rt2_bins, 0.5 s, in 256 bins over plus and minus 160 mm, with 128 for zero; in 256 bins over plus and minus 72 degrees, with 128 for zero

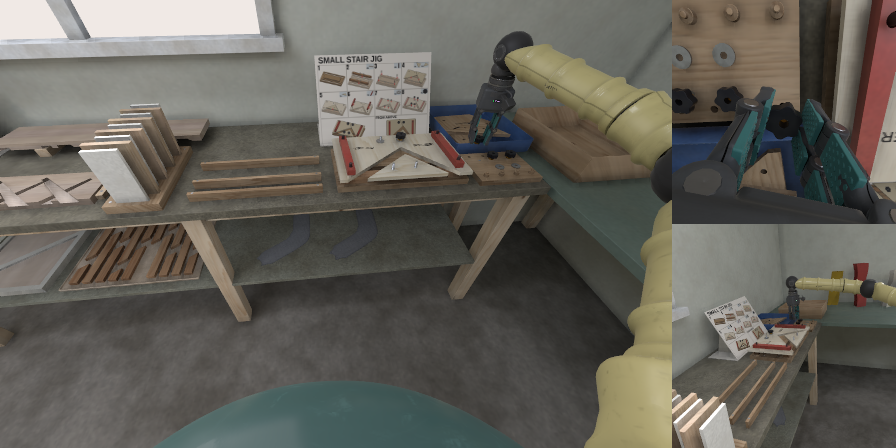R 914 -494 90, 0 -1 -100, 27 96 -1, 30. Base. Head -2 45. Camera 132 -4 493, 71 -3 -71, -4 -100 0

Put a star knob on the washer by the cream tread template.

0 148 193 140 128 128 134 209 128 128 128 128 128
